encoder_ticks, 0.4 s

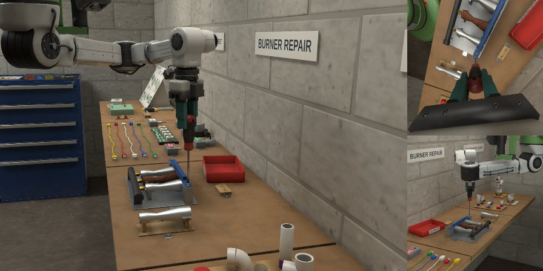R joints -55 83 83 114 -86 -99 -5, 719 -14 243, 0 0 -100, 81 59 0, 31. Torso joints 475. Base. Camera 476 -1125 481, 25 94 -23, 97 -25 1
1428,2991,2989,3348,1065,918,1993,31,475,0,0,2048

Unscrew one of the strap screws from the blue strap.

1433,2985,2987,3346,1070,914,1347,0,474,0,0,2048
